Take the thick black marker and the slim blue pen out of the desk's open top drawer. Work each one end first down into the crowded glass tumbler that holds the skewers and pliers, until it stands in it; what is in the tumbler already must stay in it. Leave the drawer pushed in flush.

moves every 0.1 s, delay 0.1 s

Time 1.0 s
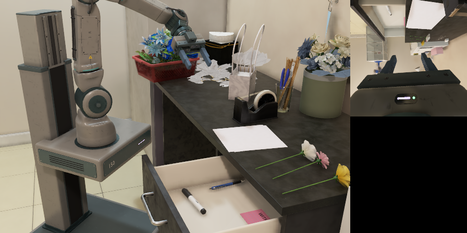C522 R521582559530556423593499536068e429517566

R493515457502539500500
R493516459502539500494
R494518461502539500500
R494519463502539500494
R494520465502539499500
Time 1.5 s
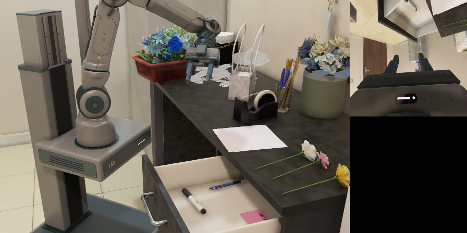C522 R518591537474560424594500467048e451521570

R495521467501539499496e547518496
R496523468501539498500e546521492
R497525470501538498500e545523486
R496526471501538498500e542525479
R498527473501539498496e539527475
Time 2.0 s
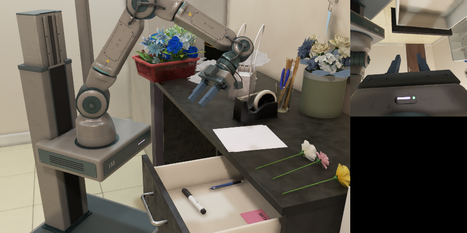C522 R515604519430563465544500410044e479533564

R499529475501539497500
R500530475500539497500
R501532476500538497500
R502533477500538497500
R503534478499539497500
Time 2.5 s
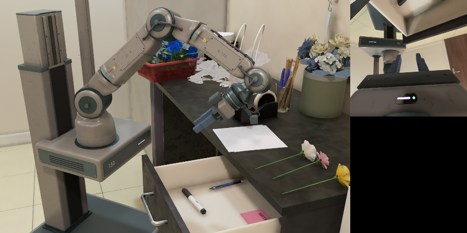C522 R516618508426566513483500402040e493545550

R504534477499539498500
R505534476499539498500
R505534476498539498500
R506538476498538498500
R507544477498536498500e500525468
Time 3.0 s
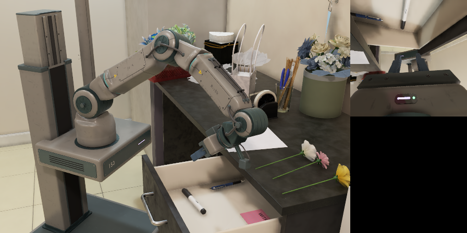C522 R518636496453569556423499436040e498560529

R506549481498528498500e502526475
R503550488498517499500e505526482
R501545495499508499500
R501536499
R500522500
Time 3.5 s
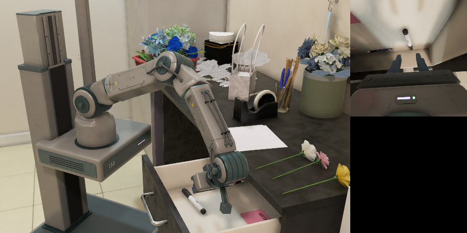C522 R520659489477570567405500468040e499573517

R500509500
hold
hold
R500501501
R499508504
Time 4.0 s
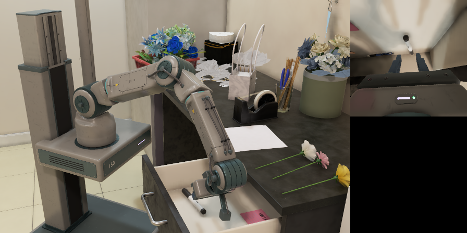C522 R520663489477571567405500468040e500576516

R498517507
R498522508
R498522508500499500500
R499519505
R499516502
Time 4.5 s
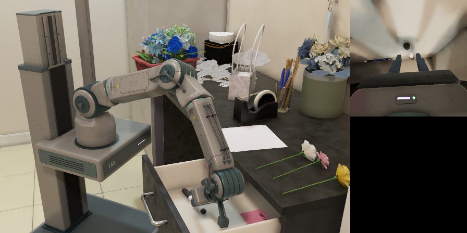C522 R520672492477571567406500467040e502579516

R499513500
R500512500
R500508500
R500503500
hold
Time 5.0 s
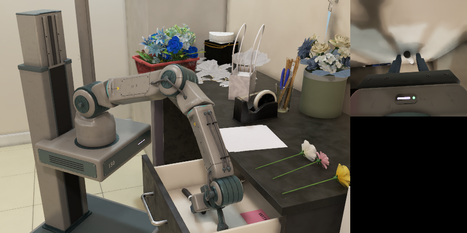C522 R519677492477570567406501467040e502583515

hold
R500502500499500501494
R500501500
hold
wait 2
R500501500500500500494
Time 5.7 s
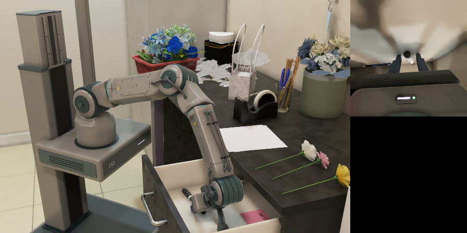C522 R520677492477571567406500467034e502583515

hold
R499501500500501500494
hold
R499501500499500500494
hold
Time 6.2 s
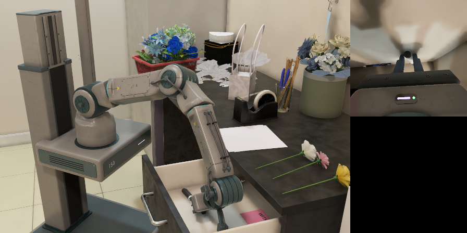C522 R520677492477570567405501467023e502583515

R500501500500500501494
hold
R499501500500500500494
hold
hold
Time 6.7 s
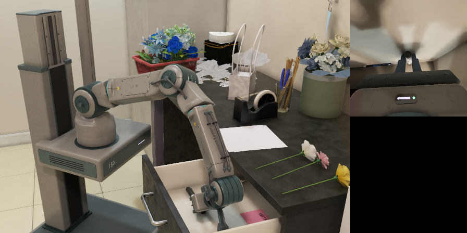C522 R520677492477571567406501467016e502582515

R499491500500500501500
R499479500e499488507
R500466500
R501459500
R501449500
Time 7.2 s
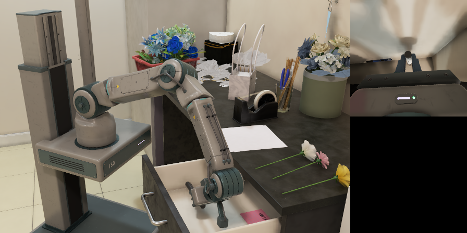C522 R519670492477571567406500467016e502578517

R501441501
R503436504
R506436508e488469516
R511437514501500498500e489470519
R516440521502499495500
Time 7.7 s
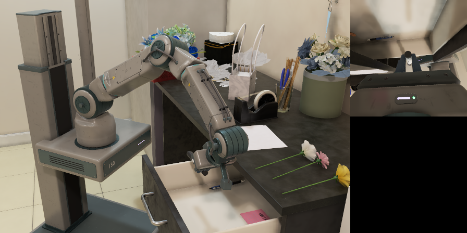C522 R521637495477571567406500467016e494558526

R521446529505497487500
R526452537507495480500
R529457542507493473500
R531459545505493469500
R533461545502493467500
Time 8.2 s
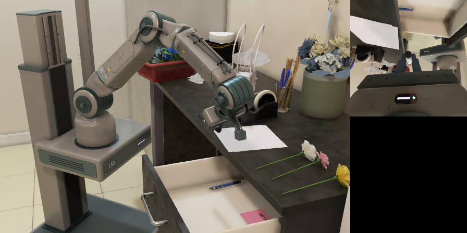C522 R532613510491570571412528461016e486545534

R533461545499493466500
R533462546496493466500e470473529
R532464547493493466500
R531468548490493466500
R531472550487493467500
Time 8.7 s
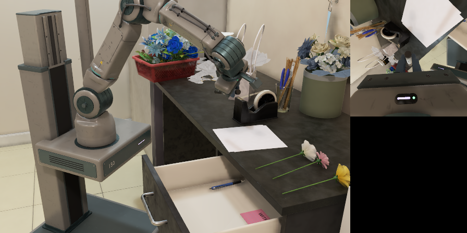C522 R549593534524568569448569449016e471530548

R531476553483494468500
R530480555480494470500
R528485555477494472500
R528490556475494474500
R527493557473495477500
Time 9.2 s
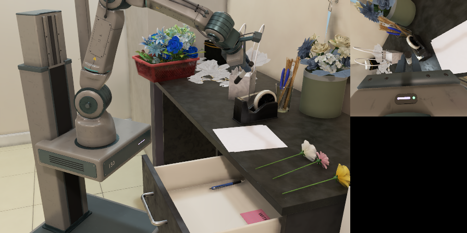C522 R564581561554566552495565424016e453521560

R527495557471495480500
R529496554470495483500
R532497551472496486500
R537496542479497490500
R539497530487498494500
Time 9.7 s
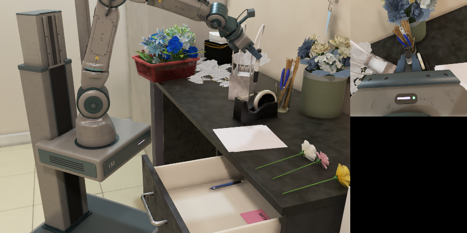C522 R579579589572564525518518403016e452521569

R536500516494499497500
R527501508
R514500503
R505500500
hold
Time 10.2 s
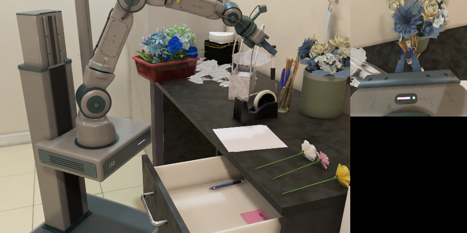C522 R594578598575563519521505402016e465526576

hold
R507503502
R514505503
R518510504
R516511504499500500500
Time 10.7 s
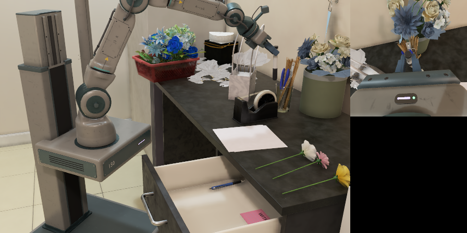C522 R597579599575563519521505402016e467527577

R510512503
R505513502
R501513500
R500512500e502502503
R499507500
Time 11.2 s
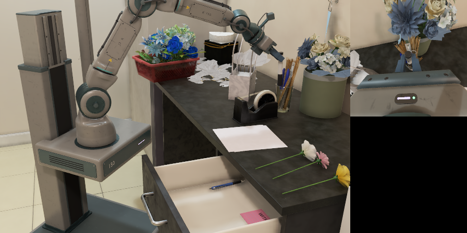C522 R602585600575563518521504402016e473531578

hold
hold
hold
R500508501
R501517501
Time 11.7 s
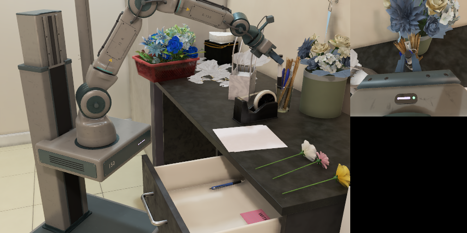C522 R602587600575563519521504402016e473531579

R502524502
R502524502
R502524503
R502522503
R501513501
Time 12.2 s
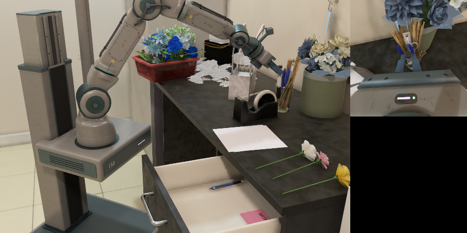C522 R603599601576563518520504402016e476533579

hold
hold
hold
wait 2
R499498500
R499498500501500501500
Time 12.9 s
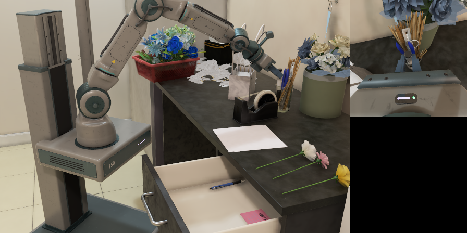C522 R603601601575563518520504402016e478534579

hold
hold
hold
R500505501
R501510501
R501513501
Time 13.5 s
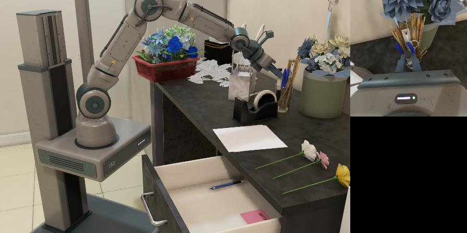C522 R603601601575563519520505402016e478534578

R501512500
R501511500
R501511501
hold
hold
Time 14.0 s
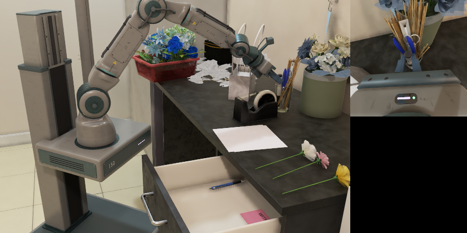C522 R604608602575563519520505402016e481535578

R500500500
R500500500
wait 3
R500501500
hold
hold
R500501500500500500515
hold
hold
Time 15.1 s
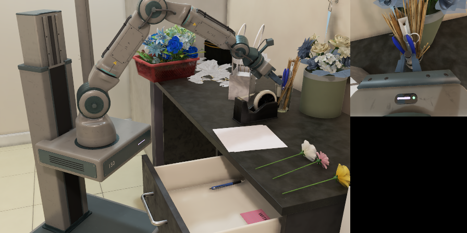C522 R604608602575563519520505402017e481536578

hold
hold
hold
R493492498
R486484496
R479476494
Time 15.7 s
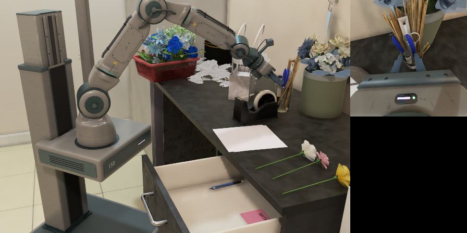C522 R603608602575563519520505402031e480535577

R476476491502501501500
R472480484508505502500
R470488476514509504500
R468498466522514508500
R467505460528517511500
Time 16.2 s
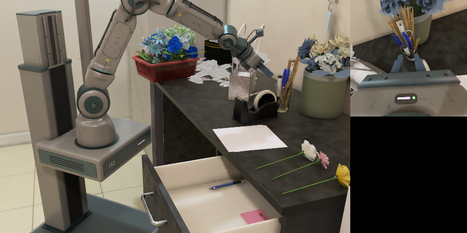C522 R590598595575563520514515402031e467526571

R466509456531519512500e478491473
R466509456531520513500
R466509457530520514500
R466510456530520515500
R466510456529520515500
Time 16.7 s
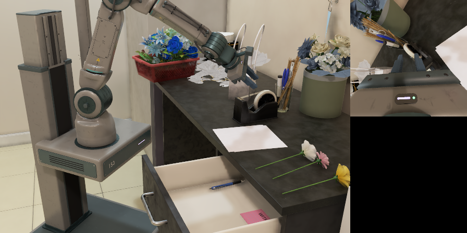C522 R572601573570565530475561425031e455522559

R466510456528520516503
R465509456527520517500
R465510456527521518500
R466512457526521519500
R468515458526521520500
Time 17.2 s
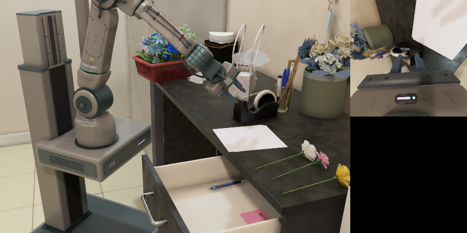C522 R554606551563566540436574478034e449520555

R470520461525521521500
R471526464524521521500
R474532468523521521500
R476538470523521522500
R478543473522522523500
